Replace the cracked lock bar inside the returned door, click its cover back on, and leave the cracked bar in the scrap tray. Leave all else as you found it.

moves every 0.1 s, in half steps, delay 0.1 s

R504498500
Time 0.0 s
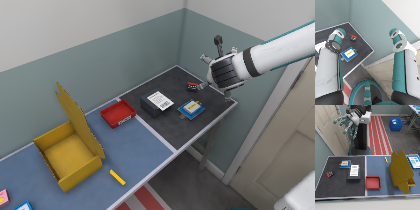C546 R562606397526560576575538445158t500410647i585472647m553573647r447573647l415472647e618505314

Ri502499499l498499499
Ri510497495l490497495
R502498500i519494489l481494489
Ri518494489l482494489
Ri516495489l484495489
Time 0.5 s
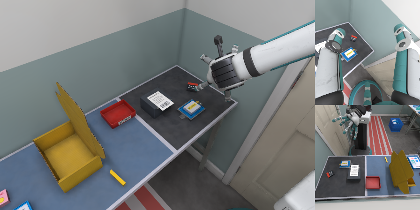C546 R562606397526560576575538445158t500410647i601467638m553573647r447573647l399467638e618505314

Ri512496491l488496491
hold
hold
hold
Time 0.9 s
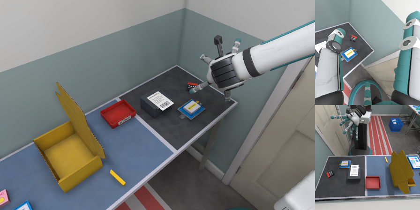C546 R562606397526560576575538445158t500410647i613463629m553573647r447573647l387463629e618505314

B503503500
B511511500
B521522500
B531532500
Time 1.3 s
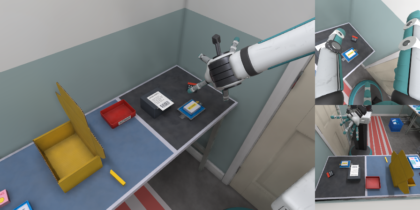C546 R554606399525560576574538445158t500410647i613463629m553573647r447573647l387463629e611505316

B537538500
B540540499
B539539499
B534535500
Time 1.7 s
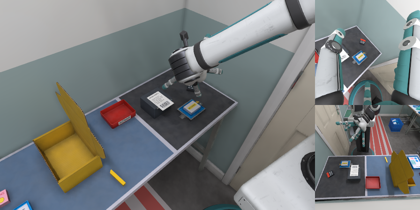C546 R531606404526560576575538445158t500410647i613463629m553573647r447573647l387463629e587505321

B527528500
B518519500
B508509500
hold
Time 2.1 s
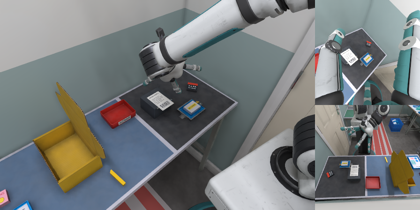C546 R519606407526560576575538445158t500410647i613463629m553573647r447573647l387463629e576505324

hold
hold
hold
hold
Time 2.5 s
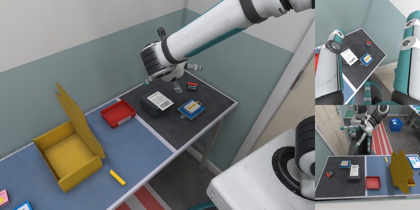C546 R520606406526560576574538445158t500410647i613463629m553573647r447573647l387463629e576505324

hold
hold
R511508505498502500500t500501500m499499500r501499500
R518520512498508502500t500505500m497496500r503496500
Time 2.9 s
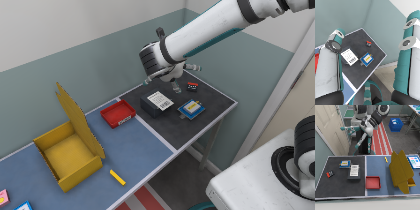C546 R520607407526560575574537444158t500410647i613463629m553572647r447572647l387463629e575505324

R526532519495518511500t500508500m495494500r505494500
R531540524493530521500t500510500m494492500r506492500
R533538526491540529500t500510500m494492500r506492500
R531536524492546535500t500508500m494491500r506491500
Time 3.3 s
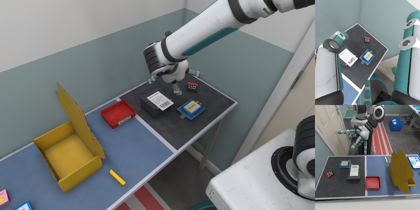C546 R527615411532567566555544429140t500422647i613463629m546563647r454563647l387463629e572507329

R529530523492550537500t500506500m494491500r506491500
R527528521494552537500t500505500m494491500r506491500
R525524519496554535500t500506500m494491500r506491500
R522522517496554533500t500507500m494491500r506491500
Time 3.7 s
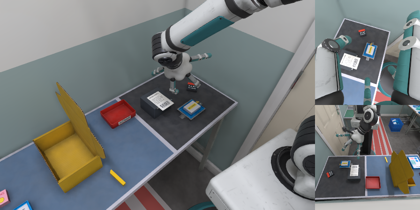C546 R532622416535579550509550414118t500430647i613463629m539553647r461553647l387463629e571508334

R522522515498554531500t500508500m493491500r507491500
R522522515500554530500t500508500m493491500r507491500
R522522515499556528500t500508500m493491500r507491500
R520520516499558526500t500508500m497496500r503496500
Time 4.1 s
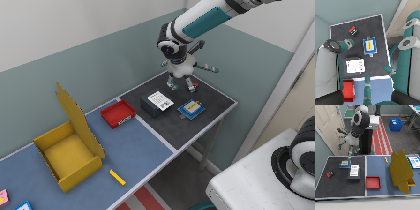C546 R537628419534587535461546420094t500439647i613463629m531542647r469542647l387463629e571510340

R520520516499558524500t500508500m497496500r503496500
R520522516499558524500t500509500m498497500r502497500
R520522514501558524500t500505500
R520520514503558522500t500505500
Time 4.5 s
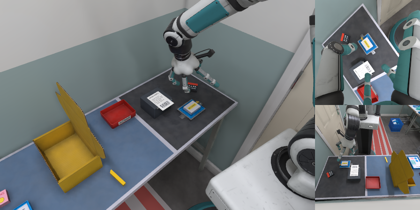C546 R540633422529593520423536448081t500449647i613463629m528538647r472538647l387463629e572512346

R520522514502558520500t500502499m498498499r502498499
R520522516502560520500t500508498i498501502m495494498r505494498l502501502
R522524515502560520500t500503500i500501500m500499500r500499500l500501500
R522524513502560520500t500504500m498498500r502498500l501500500
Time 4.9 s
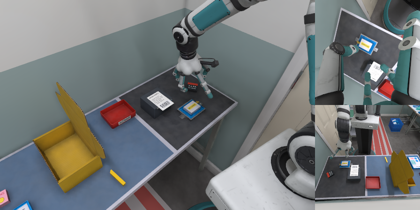C546 R544639425522597511403523490070t500455646i612464630m525535646r475535646l388464630e573514351

R522526513502560520500t500499501i501499499m502503501r498503501l499499499
R522528515502560518500i501499499l499499499
R522530515502560518500m502502500r498502500
R522534515500560516500
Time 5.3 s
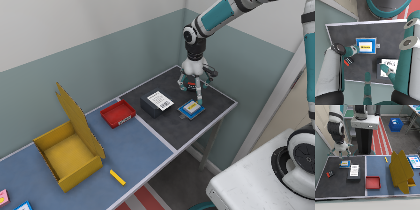C546 R548645428511599505407509536075t500455647i613463629m527537647r473537647l387463629e575516356

R524540515498560516500
R522548515498556514500
R518556514499546512500
R513560508499532508500
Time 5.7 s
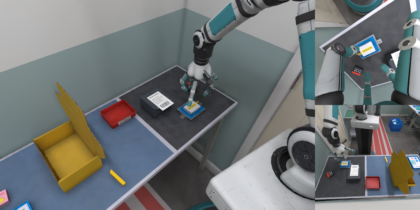C546 R552656431502600501429501571076t500454647i613463629m527537646r473537646l387463629e577521365

R508548503499516504500
R504532500
R502514500
R502504498
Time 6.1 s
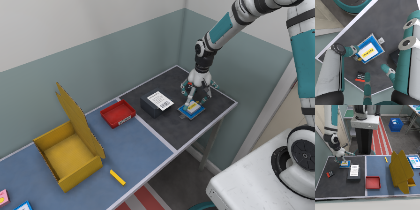C546 R553665432500600500434500576076t500454647i613463629m527537646r473537646l387463629e576525369

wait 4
R502496500
R504496498
hold
hold
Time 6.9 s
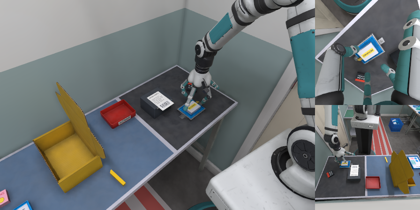C546 R553664432500600500434500575076t500454647i613463629m527537646r473537646l387463629e576525369

hold
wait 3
R500510502
R499522506
R497532510500498500500
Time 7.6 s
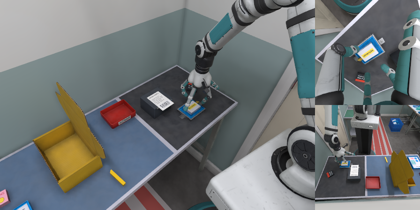C546 R553666432500600500434500575076t500454647i613463629m527537646r473537646l387463629e576526371

R496536513500496500500
R496540513
R497542510502498502500
R499544506502498502500
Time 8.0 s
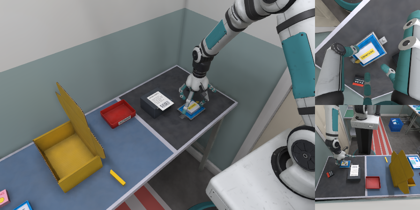C546 R552675435500600500433501574076t500454647i613463629m527537646r473537646l387463629e574533377

R500544502
R502534500
R502524500
R502516500
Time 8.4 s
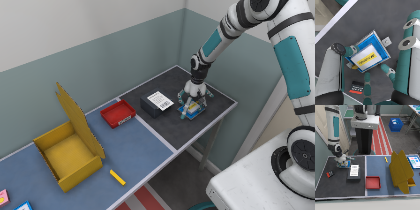C546 R552684436500600500432500574076t500454647i613463629m527537646r473537646l387463629e572538381

R502510500
R502504498
hold
hold
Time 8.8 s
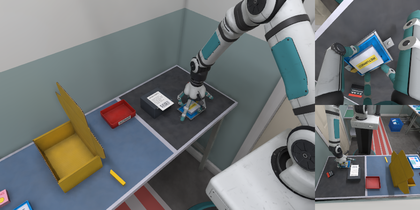C546 R552686436500600500432500574076t500454647i613463629m527537646r473537646l387463629e572539381

hold
Rt500504500m498497500r502497500
Rt500505500m497496500r503496500
Rt500505500
Rt500505500m497496500r503496500
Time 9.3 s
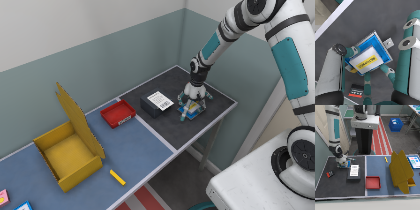C546 R552686436500600500432500574067t500459647i613463629m525534646r475534646l387463629e572539381

Rt500505500m497496500r503496500
Rt500505500m497496500r503496500
Rt500505500m497496500r503496500
Rt500501500m500499500r500499500
Rt500514494i498501502m493491496r507491496l502501502
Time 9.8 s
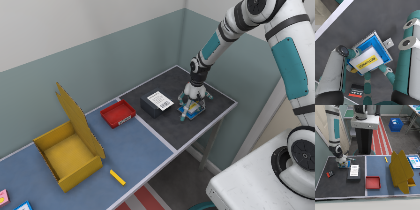C546 R552686436500600500432500574059t500463647i613463629m522531647r478531647l387463629e572539381

Rt500526487i496501504m486481490r513481490l505502505
Rt500535480i493502506m482474485r518474485l506502505
Rt500533481i493502506l506502505
R500496500500504500500i492503506l506502505
R500496500500512500500l506502505
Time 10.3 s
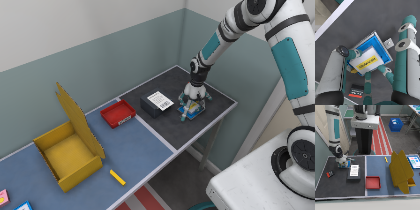C546 R552686436500600500433500574053t500466646i604466637m520529646r481529646l394465635e572539381

R500496500500518500500i497501502r515474486l506502505
R500496500500520500500
R500498500500520500500m489476488r510473487
R500498498500516500500m491476489r508472487
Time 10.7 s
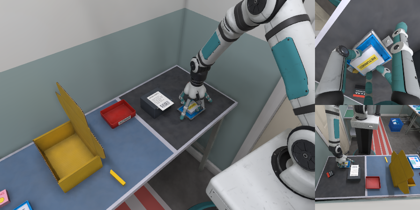C546 R552685436500600500442500582051t500466646i597469642m516528645r485531645l400467640e572539381

R498496498500504502500r506471487
R498498498500488502500i503499498m490477488r504470487
R498498498500478500500
R498498498500472500500m491476488r504470487
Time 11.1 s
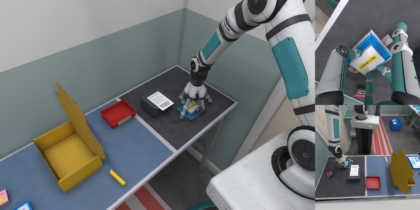C546 R552685436500600500437500578051t500465646i597468642m516528645r483529645l400468640e572539381

R500496498500478500500m494475489
R502492498
R502486498500498502500t500534481m497475490
R502480498
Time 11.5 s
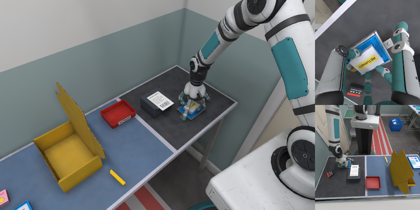C546 R551684436500600500430500571050t500465646i598468641m515527644r482528645l400468640e572538380

R502476498500500500500
R502470500m498475490r505471487
R502472500
R502478500m499475490r504471487
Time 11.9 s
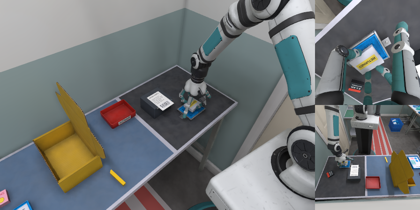C546 R552679436500600500430500571051t500465646i598468641m515527645r482528645l400468640e573535378

R502484500
Rm500475490
hold
Rm501475490r503471487
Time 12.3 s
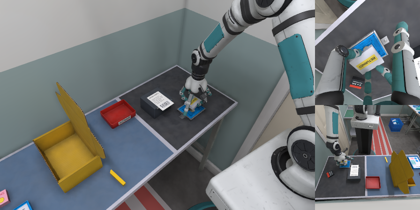C546 R552677436500600500430500571051t500464646i598468641m516527645r482528645l400468640e574533377

hold
R501496492m502475491r502471488
R504490481
R506482465
R506476447500502500500m503475491r500471488
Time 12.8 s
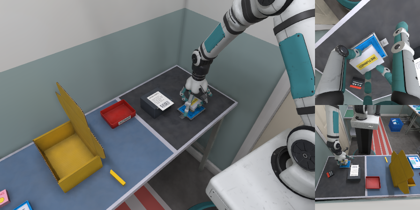C546 R552675432500600500430500571051t500464646i598468641m516527645r482528645l400468640e574531375

R495478430
R478484418500504500500m504475491
R461498412500506500500
R449512414500506500500t500535480m505475491r499470488
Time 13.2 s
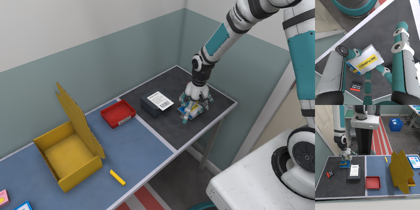C546 R547672415500600501432500573051t500464646i598468641m517527645r482528645l400468640e571524365

R445528426
R445540442500504502500
R454546457498504502500m506475491r498470488
R466542472
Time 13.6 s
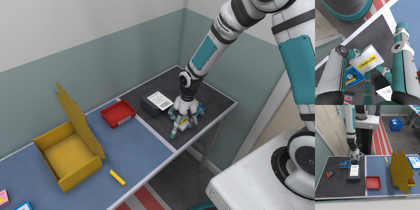C546 R534680402500600501435500576051t500464646i598468641m517526645r481528645l400468640e561527364

R480536484
R493528493m508475491r497470488
R500522496
R502516498
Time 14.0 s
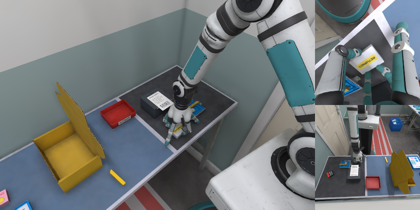C546 R531687400500600500435500576051t500464646i598468641m517526645r481528645l400468640e557532366

R502510500
R502508500
R502504500m509475491r496470488
hold
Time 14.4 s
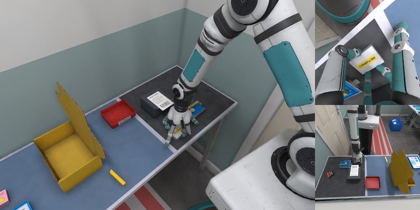C546 R531689400500600500435500576051t500464646i598468641m518526645r481528645l400468640e556533367

hold
Rt500519492i501500499m501488497r502486495
Rt500501500i501500500m499500500r500499500
Rt500499500m501500500r499500500
Rm502500500r499500500
Rt500500499m502500500r498500500
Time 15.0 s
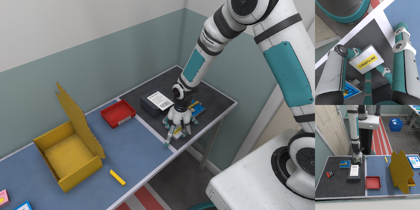C546 R531689400500600500435500576055t500461646i598468641m517528645r481529645l400468640e556533367

Ri499500501m502500500r498500500
Rt500496500i500500501m505504500r495504500l499500499
Rt500493501i507497495m509508501r492507501l494498495
Rt500492501m508509501r493507501l493498495
Rt500497500i511496491m505505501l491497493
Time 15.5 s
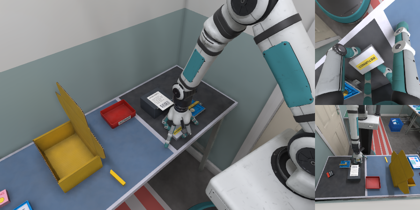C546 R531690400500600500434500576068t500456646i601467639m523533646r476534646l398467638e556533368

Rr499501500l492497493
Rt500502500i507498494l494498494
Rt500501500i504499496
Rl496499496
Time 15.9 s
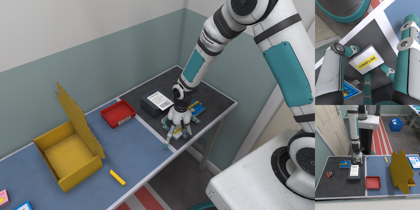C546 R531690400500600500434500576074t500455646i611464631m527536646r473536646l391464633e556533368

Ri502500498l498499498
hold
Ri503499498
R502492500t500503500i503499497m498498500r502498500l496499496
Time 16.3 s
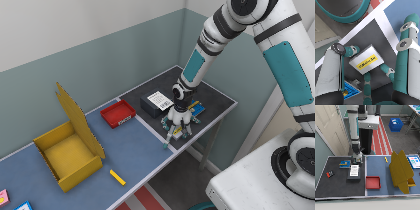C546 R531690400500600500434500576074t500455646i610464632m527536646r473536646l392464633e556533368

R502482500t500507500m496495500r504495500
R506468501t500510500m494493500r506492500
R513454504t500511500m493491500r507491500l496499496
R526448515t500511500m493491500r507491500
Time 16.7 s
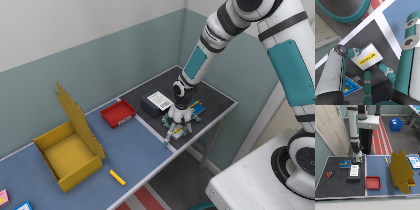C546 R532683401500600500435500576056t500465646i613464629m521530646r479529646l392465633e559529365

R544448529t500511500m494491500r507491500
R560450543t500511500m494491500r507490500
R569456556500498500500t500503500m497495500r503495500
R567468566t500509496i498501502m495493497r505493497l497499497
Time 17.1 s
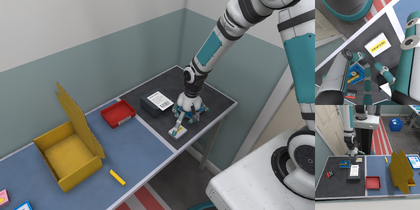C546 R544672409499600500434499575031t500477647i613464629m515520647r486519647l391465633e570522363

R560484577500498498500t500501500i500499500m499499500r501499500l496499496
R544502583t500503501i500499500m498498501r502497501
R529518587502498498500i501500499m499499501r501499501
R512528579502496500500t500507497i499501501m496495497r504494497l497499497
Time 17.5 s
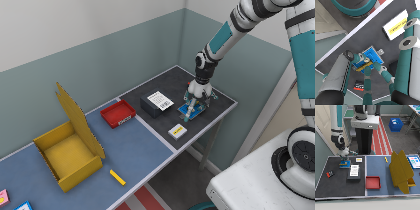C546 R554673427500600500433500574025t500480647i613463629m513517647r488517647l392465633e575527372

R498530563t500518490i496502504m490486492r510486491l499500499
R491526545t500499501i502499498m500500501r500500501l496499496
R491518529t500493504r497504503l496499496
R496508515i503499497m504506504l496498496
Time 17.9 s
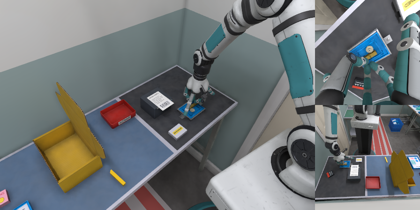C546 R553679439500600500432500573015t500485645i612464630m510513645r491512645l392466634e574535379

R499502504
hold
hold
Ri502499498
hold
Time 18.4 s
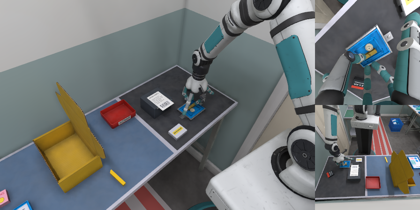C546 R553679439500600500432500573022t500481647i611464631m511515646r489515646l392465634e574536379

hold
R502516500i501500499
R502532500
R502532500
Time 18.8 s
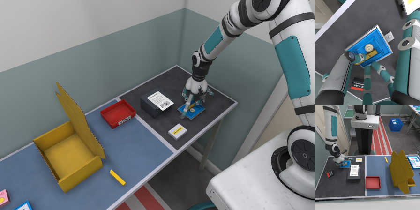C546 R553683439500600500432500573022t500480647i612464630m511515646r489515646l392465634e573539381

R502520500i502500498
R502512500i502499498
R502508498
hold
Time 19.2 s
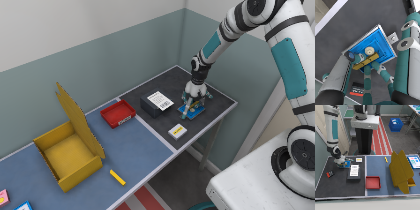C546 R553687439500600500432500573022t500480647i612464630m511515646r489515646l392465634e573541383

Ri501500499
R500498500
hold
Rt500502500m499499500r501499500l495499495
Rt500506500m497496500r503496500
hold
